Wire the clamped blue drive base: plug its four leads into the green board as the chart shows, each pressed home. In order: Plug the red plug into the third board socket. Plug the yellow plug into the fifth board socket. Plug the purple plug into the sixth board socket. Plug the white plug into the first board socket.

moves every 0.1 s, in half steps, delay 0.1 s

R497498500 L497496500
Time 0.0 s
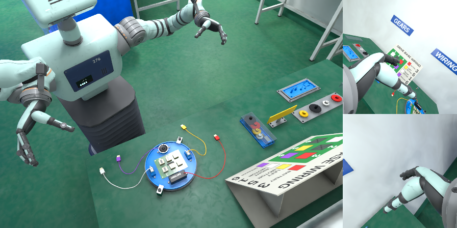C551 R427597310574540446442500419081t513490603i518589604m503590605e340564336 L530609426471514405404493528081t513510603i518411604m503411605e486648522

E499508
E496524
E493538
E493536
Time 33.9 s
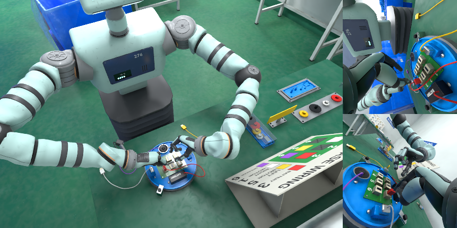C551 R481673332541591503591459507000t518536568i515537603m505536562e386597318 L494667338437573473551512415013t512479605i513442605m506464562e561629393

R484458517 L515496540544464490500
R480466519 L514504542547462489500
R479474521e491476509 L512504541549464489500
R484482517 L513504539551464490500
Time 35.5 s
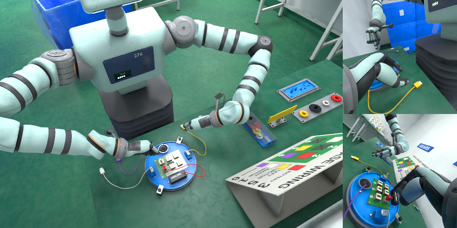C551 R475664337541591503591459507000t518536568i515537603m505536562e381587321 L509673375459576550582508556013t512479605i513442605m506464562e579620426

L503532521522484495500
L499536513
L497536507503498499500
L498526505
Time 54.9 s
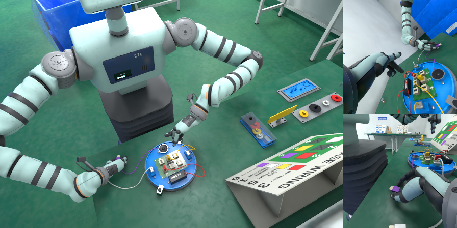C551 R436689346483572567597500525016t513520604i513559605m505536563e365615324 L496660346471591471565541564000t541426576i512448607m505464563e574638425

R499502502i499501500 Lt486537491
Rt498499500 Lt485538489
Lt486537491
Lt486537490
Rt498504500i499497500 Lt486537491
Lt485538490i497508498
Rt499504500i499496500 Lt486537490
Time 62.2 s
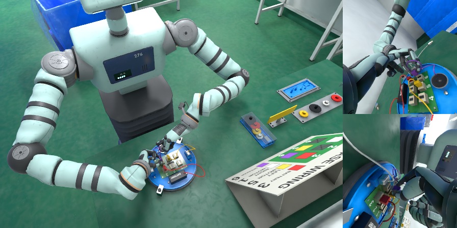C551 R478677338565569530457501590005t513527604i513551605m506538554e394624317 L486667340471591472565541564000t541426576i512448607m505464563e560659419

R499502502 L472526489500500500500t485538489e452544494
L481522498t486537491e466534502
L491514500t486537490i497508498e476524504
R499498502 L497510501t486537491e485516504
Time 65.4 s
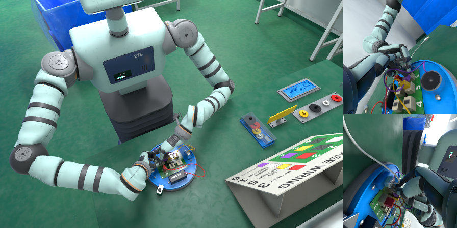C551 R478680339565570530457501590000t513535603i514543604m505538553e394625318 L482678339470591472565541564000t543428577i518466602m505464563e550669422

Rt501511496i502489495 Lt468544482i494499500
Rt499498502i499503502m500499510 Lt470543483i497499500
Rt499492502i499507502m500499508 Lt470543483i498500500
Rt499487501i499513501m500500507 L499494502t470542483i498500500
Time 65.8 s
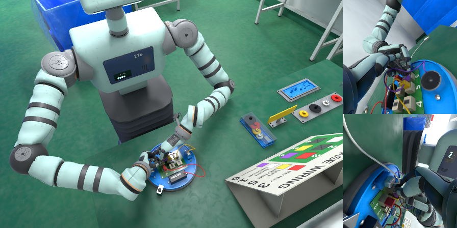C551 R478680338565570530457501590000t514535604i514545605m505536557e394625318 L482678339470591472565541564000t541428578i514460604m505464563e550669422

Rt498484500i499513500 L499490502t476538487
Rt498485500m500500502 L499490502t477535489i499503499
Rt499492500 L502488501t478535490i500503499
Rt500498500 L504482502t479533492
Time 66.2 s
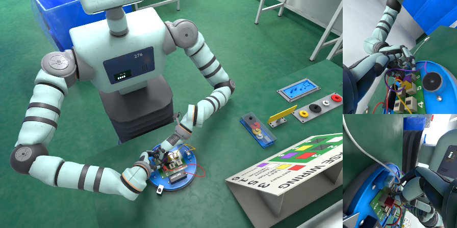C551 R478680339565570530457501590015t512519604i513558605m505537562e394625318 L482676339470591472565541564000t541427577i514455606m505464563e551668422

L507474503t479533492
L514464504t477535492
L519454507t477534493
Rt500499500 L525450512t478534493m500499499
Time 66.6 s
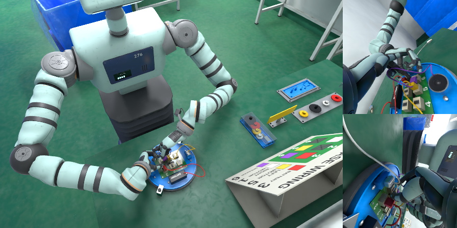C551 R478680339565570530457501590015t513520604i513559605m505537563e394625318 L484670339470591472565541564000t542427576i514455606m505464564e553667421

L535450516t478534492
Rt500499501 L546460525t477535492e538472524
L553468533t476535492e539472540
L554474536t477535492e534476546
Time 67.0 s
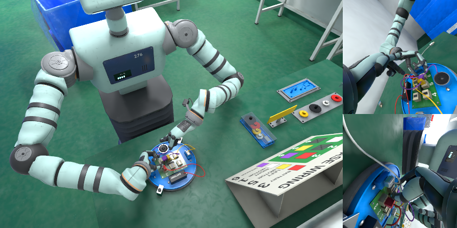C551 R478680339565570530457501590015t513520605i513559605m505537563e394625318 L495660344470591471565541564000t542427576i514455606m505463562e561660426

L553480533t480533492i499503499e528480546
L539486525t479535491e519486535
L523490517t481534492i498503499e512490521
L509496509t481534492
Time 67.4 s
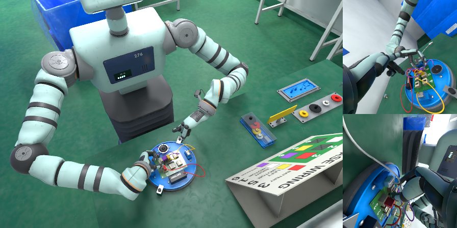C551 R478680339565570530457501590015t513520605i513559605m505537563e394625318 L504657350470591471565541564000t542426576i513454606m505463562e566656434

L501498503500500500500t480535491i497503499
Lt482534492i497505498
Rt500499499 Lt483534492
Lt483536490
Lt484535491i497506498
Rt499499500 Lt487532493i496502499
Lt486533499i495495500
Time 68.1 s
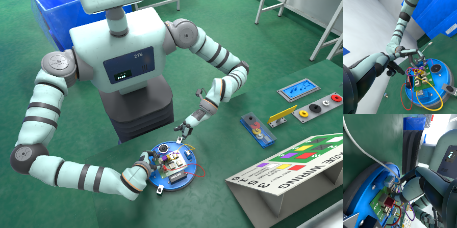C551 R478680339565570530457501590015t513520604i513559605m505537563e394625318 L504657350470591471565541564000t542426576i513453606m505463562e566656434

Lt486540515i494482501
Lt484557525i494468499
Lt479580528i495466496
Lt476588529i495475495
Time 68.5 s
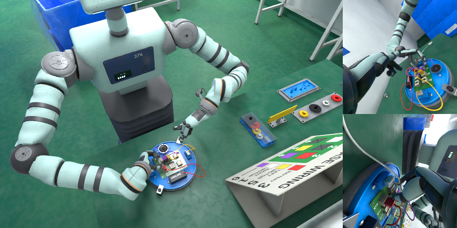C551 R478680339565570530457501590015t513520604i513559605m505537563e394625318 L504657350470591472565541564000t543423572i510425607m505463562e566656434

Rt499499501 Lt478589529i497486496
Lt479583525
Lt464551508i499498499
Lt487517498i500499500
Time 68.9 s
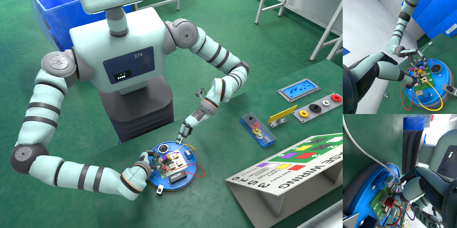C551 R478680339565570530457501590015t513520605i513559605m505537563e394625318 L504657350470591471565541564051t530500604i509411603m505463562e566656434

Lt496506500i501498499m500501501
Lt516488502i503492497m500500511
Lt537462494i506480489m498481535
Lt542436478i506475484m498439539
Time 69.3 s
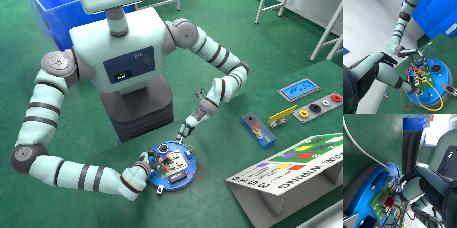C551 R478680339565570530457501590015t513520605i513559605m505537563e394625318 L504657350470591472565541564053t539498604i511403600m505463576e566656434

Lt520424463i509477482m499413514
Rt499499499 Lt491435464m501429492
Lt480460477i506493494m501464483
Lt486484492i502501502m500491493
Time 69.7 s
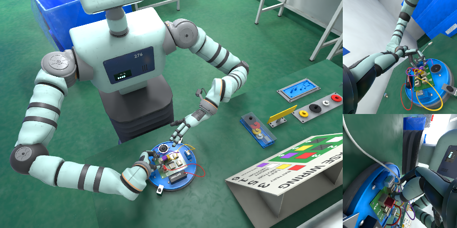C551 R478680339565570530457501590015t512520604i513559605m505537563e394625318 L504657350470591472565541564027t556419565i520381583m504377592e566656434

Lt494502504i497516514m499510507
Rt500498500 Lt494516510i492543524m499553514
Lt486528511i494567520m501581490
Lt476536503i498563508m502571466
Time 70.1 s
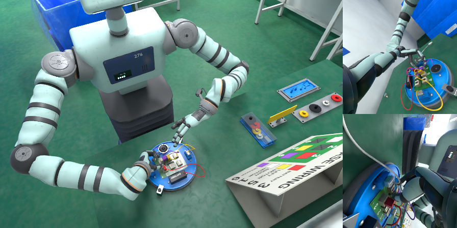C551 R478680339565570530457501590015t513520604i513559605m505537563e394625318 L504657350470591471565541564000t544429573i514419606m502427604e566656434

Lt475533495i500540499m503537462
Rt500498501 Lt481523494
Lt490512496i500503499
Li501503499m500500495
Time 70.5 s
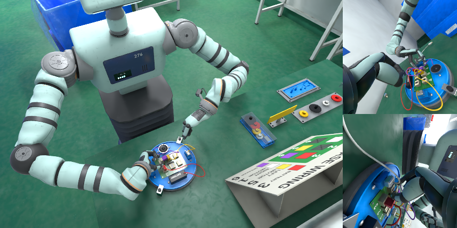C551 R478680339565570530457501590015t513520604i513559605m505537563e394625318 L504657350470591471565541564000t520461570i514457605m505464566e566656434

R501498503499500502500t500500501i500499500 L502498501t498502498
R503496503498500505500t501505499i501494499m500500499 L504498502
R505496504495500511500t501511497i502489497m500500497 L505496504t499500499
R507494508490502517500t500501500i500499500m499500500 L508496506
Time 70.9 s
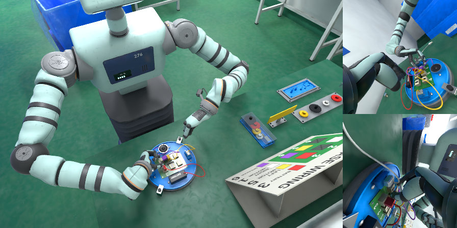C551 R479680339562573529457501590008t513524604i514553604m505537561e396624317 L505657350470591472565541564000t518463568i515461604m505463563e566656435

R511492509485502524500m500500501 L512498508
R513492510483502527500 L511498509
R513492510482502529500 L510496507
R509494509481502531500 L508498506
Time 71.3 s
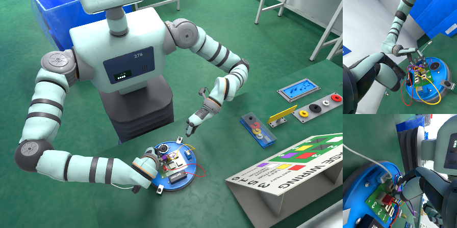C551 R481679340546587518458504591011t513523605i513556605m505537562e404617317 L507657351470591471565542564000t518463568i515461604m505463563e567655437

R506494507481502531500
R504494506481502531500 L499496502
R504494506481502531500
R505496504481502531500
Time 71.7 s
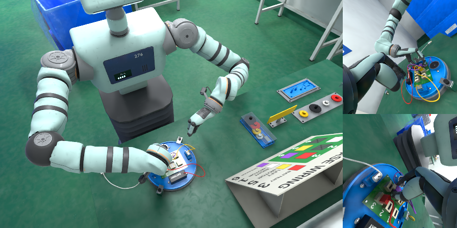C551 R482679341524597504458506591012t513522605i513556605m506537562e416610318 L508657352470591472565541564000t518463568i515461604m505463563e567655438

R505496504481502531500
R504496506481502531500
R502496505482502529500
R503496503484502526500
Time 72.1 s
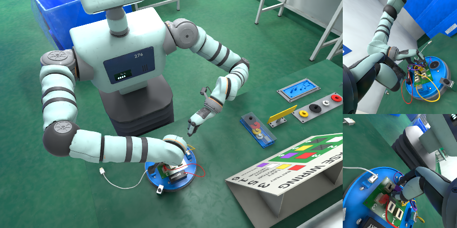C551 R482679341500600490458509590012t513522605i513556605m506537562e428605322 L508657352470591472565541564000t518463568i515461604m505463563e567655438

R503496503486502522500
R501498503491502516500
R497498501496500509500
hold
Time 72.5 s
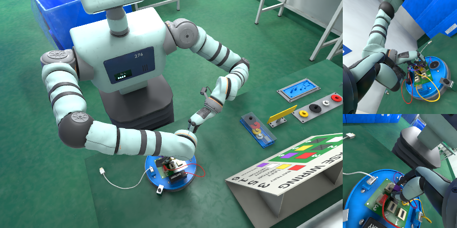C551 R483679341488598484458510590012t513522605i513556605m506537562e435604325 L508657352470591471565541564000t518463568i515461604m505463563e567655438

hold
hold
hold
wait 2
R496498500
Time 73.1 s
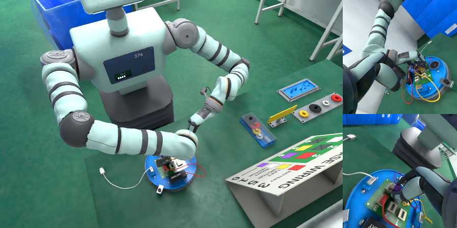C551 R483679341487598483458510590012t513522605i513556605m506537562e436604325 L508657352470591471565542564000t518463568i515461604m505463563e567655438

hold
hold
hold
R500496504494502504500t500506500i500496500
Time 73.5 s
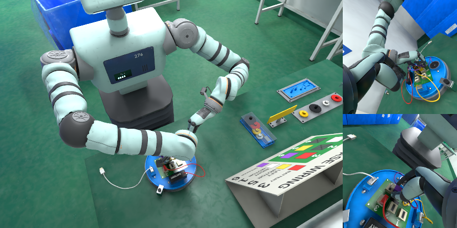C551 R482679341487598483458510590012t513522605i513556605m506537562e435604325 L508657352470591471565541564000t518463568i515461604m505463563e567655438

R502494505490502508500
R500494504493502506500t500506500i500496500 L497498501
Rt500502500i500495500
R497496501498500499500i500498500
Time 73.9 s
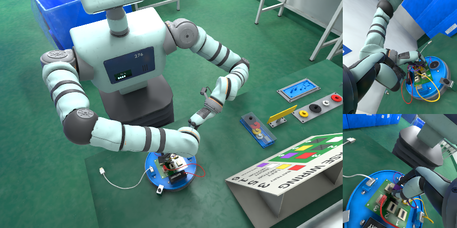C551 R483678342483596479459512590006t513526605i513552606m506537562e438603327 L508658352470591471565542564000t518463568i515461604m505463563e567655438

Rt500509497i501493498m500500499 L496496500
R497498501t501516495i502487495m500500497
Rt502520493i503483493
Ri503484494m500500497
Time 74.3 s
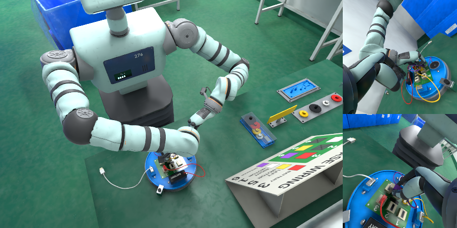C551 R483679342483596478458513590004t513528605i513551605m506537560e438603327 L508657352470591471565541564000t518463568i515461604m505463563e567655438

Rm500500497
hold
R496494500503500497500m500500497
R494492499506498492500
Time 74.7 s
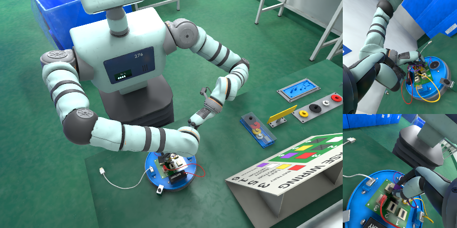C551 R483678341484596479459513590003t513528605i514551605m506537557e437603326 L508657352470591471565542564000t518463568i515461604m505463563e567655438

R492488498510498483500
R490486498514498474500m500500498
R488486497519496467500
R486488496523496464500
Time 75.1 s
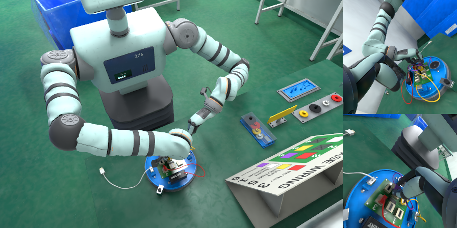C551 R482676341503599489459511590003t512528605i514551605m506537555e426604321 L508657352470591471565542564000t518463568i515461604m505463563e567655438

R485490493522496462500m500501498 L496498500
R485492493523496460500 L492498498
R485494493525496461500 L486500496
R485496493525494461500 L483502494
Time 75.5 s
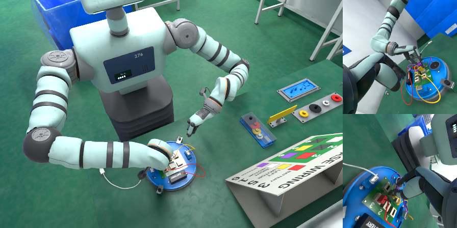C551 R481675340532595507458507591003t512529605i514551605m506538553e410610317 L507658351470591472565542564000t518463568i515461604m505463563e567656437

R487496494524494458500 L477504492
R487498494524496458500 L473504492
R487500494525496461500 L471504491
R487502494525496461500 L470506488
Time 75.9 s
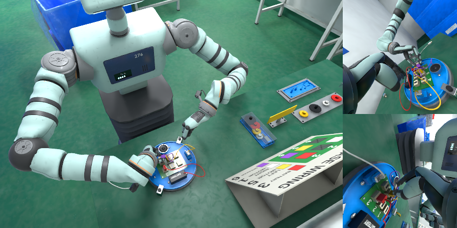C551 R479675339558578525457504590003t511529604i514552606m506538553e397619317 L502659349470591472565541564000t518463568i515461604m505463563e565658433

R489506495523496460500 L470506488
R490508498523496460500 L470504489
R492508498522496462500 L472504489
R494506499519496467500 L474506490
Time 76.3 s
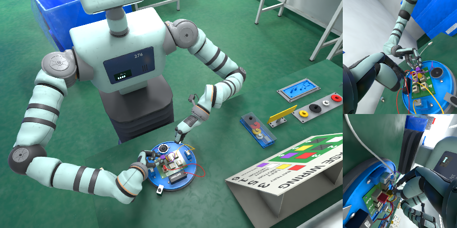C551 R479676339575555537455502589003t512529604i514552606m506538553e391627318 L496661346470591472565541564000t518463568i515461604m505463563e562660429

R496502500515498476500 L477504492
R497502501509498484500t502509496 L483502494
Rt500495502i498505502m500499510 L488500497
R501498503501500498500t500498502i499502502
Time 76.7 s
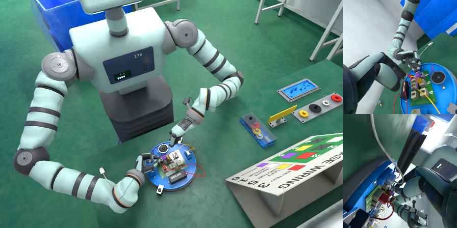C551 R478676338582538543453501588000t513536602i515545604m506537554e389634321 L492663344470591472565541564000t518463568i515461604m505463563e559662425

Rt500499502i499501502
Rt500502501i500497501
Ri500495500
Rt501504499i501494498
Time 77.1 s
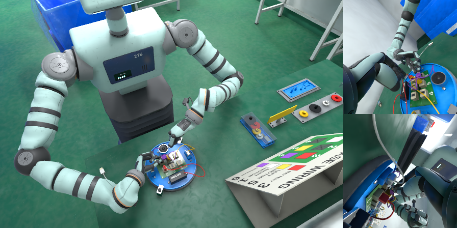C551 R478676338582538543453501588000t512535605i514546606m506537562e389635321 L491663344470591471565541564000t518463568i515461604m505463563e559662425

Rt501512496i502488495m500500498
Rt501509497i502491497m500500497
Rt501505499i501495499
Ri501496499m500500497
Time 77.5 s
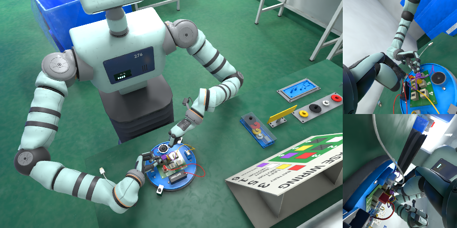C551 R478676338582538543453501588000t512536604i514544606m506537560e389635321 L491663344470591472565541564000t518463568i515461604m505463563e559662425

Rt501504498m500500497
Rt500503499i500497499m500500498
Rm500500501
Rt500505498
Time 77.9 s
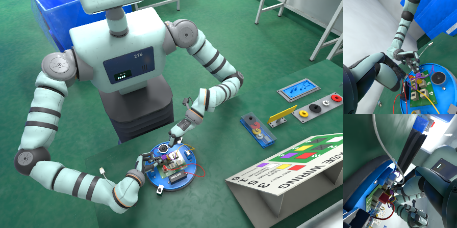C551 R478676338582538543453501588000t512534605i514543605m506537558e389635321 L491663344470591471565541564000t518463568i515461604m505463563e559662425

Rt501505498
hold
Rt501505498i501497499
Rm500500499
R499496502i501498499
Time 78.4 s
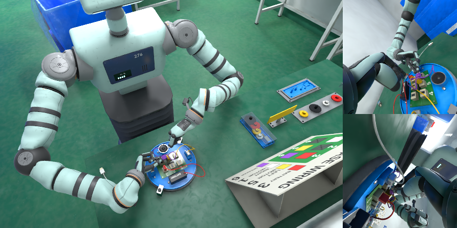C551 R478676338582538543453501588000t512534604i515542605m506537559e389635321 L491663344470591471565541564000t518463568i515461604m505463563e559662425

R499496502498500505500t501500499i500503500m499500500 L504496506
R501494503494500513500t500491500i498514502m500500503 L510496511
R503490503488500521500t500487500i498516501m500500504 L518496519
R505488504485500528500i498515500 L526494525
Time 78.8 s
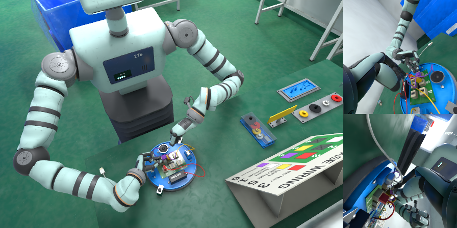C551 R478676338579545541453500588000t512530604i514547606m505537560e389633320 L493662346470591472565541564000t518463568i515461604m505463563e560661426

R506488505482502536500 L532492530
R507488508480502539500i500503499 L538494533
R507490508482500540500i500501500 L537494535
R508492506482500540500t500501500 L535494534
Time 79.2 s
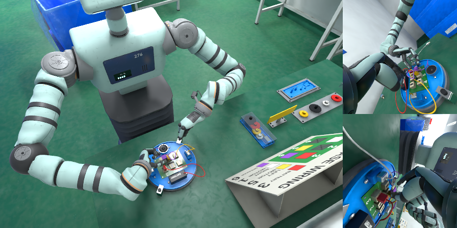C551 R479675339561573532454500589014t512521604i513558606m505537562e397622317 L502661353470591471565542564000t518463568i515461604m505463563e564659438

R510494507479502541500t500501500 L532494530
R509494509479502541500 L528494526
R507494508479500541500 L518496517
R508494506479500541500 L510496511
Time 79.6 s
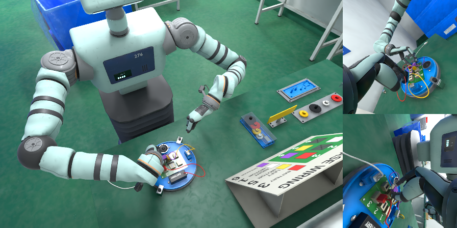C551 R481675340535592518455499589013t512522604i513558606m505537562e410613317 L508661358470591471565542564000t518463568i515461604m505463563e566656446

R510494507480502539500
R509496509480502539500
R507500508480500539500
R508502506482500540500
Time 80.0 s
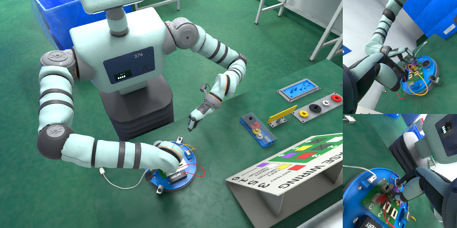C551 R482675341505600503456499590013t512522604i513558606m505537562e426607321 L509661359470591471565541564000t518463568i515461604m505463563e567656447

R508502506479502541500
R506504505480502539500
R505506504482500536500
R502506505484500530500
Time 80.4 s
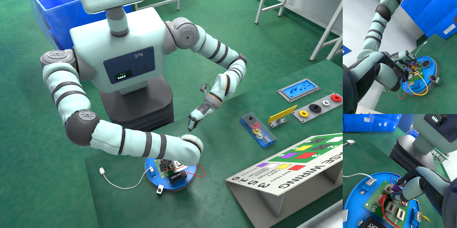C551 R483677341474596490457499590013t512522604i513558606m505537562e442605329 L509661359470591472565541564000t518463568i515461604m505463563e567656447

R500502504487500523500
R499500502492500514500
hold
hold
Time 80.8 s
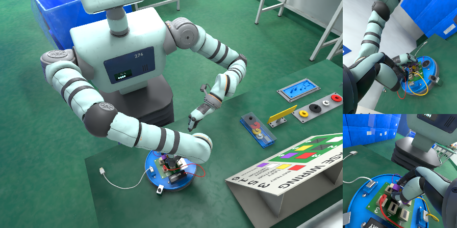C551 R484678341463592484458499591013t512522604i513558606m505537562e448606334 L509661359470591471565541564000t518463568i515461604m505463563e567656447

hold
Ri499499499
hold
Ri500499500
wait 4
R497498503t500505500i500494500
hold
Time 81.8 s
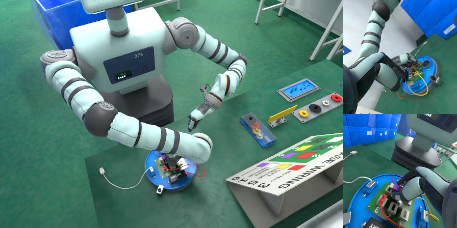C551 R484678341463592483458500591012t512522604i513556606m505537562e448606334 L509661359470591471565541564000t518463568i515461604m505463563e567656447

Ri500493500
Rt500505500i501493500
Rt500502500i500498499
Rt501507498i502490497m500500499
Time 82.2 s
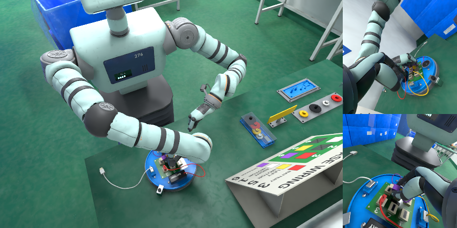C551 R484678341463592484458499591006t512526605i513551607m505537562e448606334 L509661359470591471565541564000t518463568i515461604m505463563e567656447

Rt502514496i503483494m500500497
Rt502519493i504479492
Rt502518494m500500497
Rm500500497
